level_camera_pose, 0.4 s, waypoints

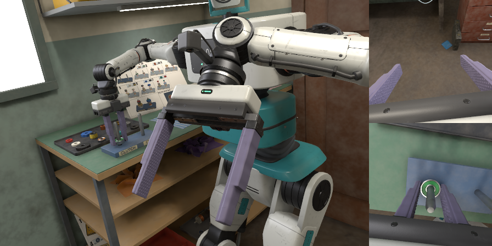R -305 385 1062, 0 100 0, 73 0 68, 41. L -37 218 343, -43 69 -58, -80 0 59, 128. Base. Camera 429, -4 31 95, 99 14 0
R424596516500600500573500568041 L491555336457569442420500559128 B500500500

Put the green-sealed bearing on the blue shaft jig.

R424598516500600500573500568036
